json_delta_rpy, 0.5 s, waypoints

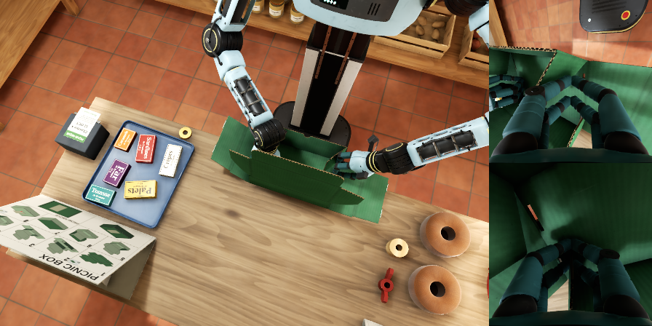R 424 -100 878, 8 -2 -100, 33 94 1, 0, tips 18 -4 129, 19 5 129, -19 6 130, -19 -6 130. L 360 128 907, 0 -54 -84, 1 84 -54, 0, tips 18 7 131, 19 -4 131, -19 -5 132, -19 6 132. Base. Camera 797 9 1960, -31 -15 -94, -35 94 -3

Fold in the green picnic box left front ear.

{"right": {"position": {"x": -1.4, "y": -2.9, "z": -12.8}, "rotation": {"roll": -0.5, "pitch": 0.2, "yaw": 0.1}, "thumb": {"thumb_x": 0.2, "thumb_y": 22.3, "thumb_z": -14.3}, "index": {"index_x": 0.0, "index_y": -33.9, "index_z": -25.4}, "middle": {"middle_x": 0.0, "middle_y": -34.2, "middle_z": -26.3}, "ring": {"ring_x": 0.0, "ring_y": 34.2, "ring_z": -25.8}}, "left": {"position": {"x": -4.5, "y": -46.3, "z": -13.5}, "rotation": {"roll": 13.3, "pitch": -0.3, "yaw": 0.7}, "thumb": {"thumb_x": 0.0, "thumb_y": -10.5, "thumb_z": -5.0}, "index": {"index_x": 0.0, "index_y": 15.1, "index_z": -7.8}, "middle": {"middle_x": 0.0, "middle_y": 15.8, "middle_z": -8.2}, "ring": {"ring_x": 0.0, "ring_y": -16.1, "ring_z": -8.1}}, "base": {"forward": -0.1, "left": 0.0, "turn_left": 0.0}}
